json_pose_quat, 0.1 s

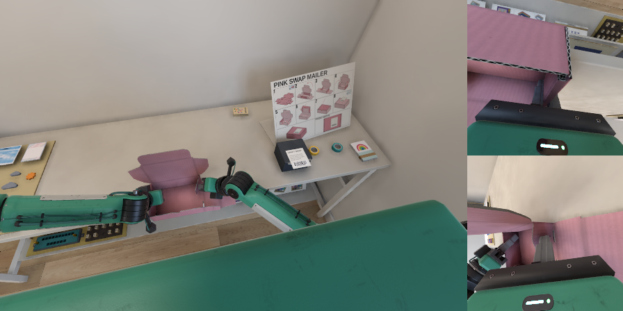R 487 36 836, 43 62 -66, 4 -74 -67, 0. L 506 225 823, 59 0 -81, 1 100 1, 7. Base. Head -12 55. Camera 123 -14 1547, 56 -12 -82, -21 -98 0
{"right": {"position": [0.487, 0.036, 0.836], "rotation": [0.355, -0.908, 0.061, -0.213], "gripper": 0.000}, "left": {"position": [0.506, 0.225, 0.823], "rotation": [0.309, 0.005, 0.951, 0.001], "gripper": 0.007}, "base": [0.000, 0.000, 0.000], "head": [-0.209, 0.959]}

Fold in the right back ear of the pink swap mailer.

{"right": {"position": [0.500, 0.062, 0.836], "rotation": [0.315, -0.911, 0.069, -0.255]}, "left": {"position": [0.507, 0.225, 0.818], "rotation": [0.318, 0.001, 0.948, 0.003], "gripper": 0.000}}
